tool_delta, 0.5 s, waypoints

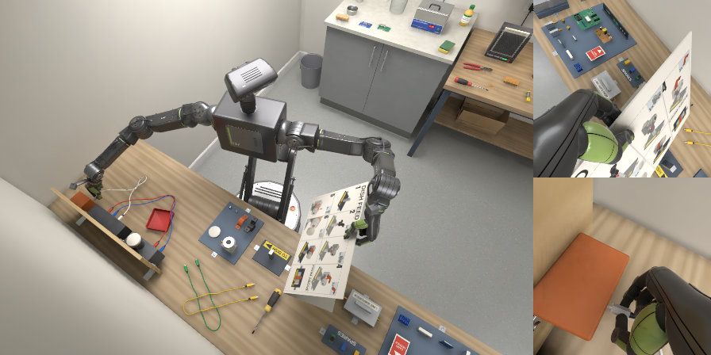R -938 1305 713, 5 92 -38, -81 26 52, 0, tips 17 35 106, 19 56 107, 7 45 62, -10 44 56, -22 42 51. L 221 960 357, -70 72 1, -51 -50 70, 0, tips 22 -46 121, 23 -59 124, 6 -52 122, -10 -43 56, -22 -42 51. Base. Camera 1364, -5 85 53, 100 5 0

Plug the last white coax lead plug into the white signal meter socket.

R506498501500500500500t506530476i507472475m500500500r500500500l500500499 L501500500499500500500t497460467i496526486m498518488r500499500l501501501
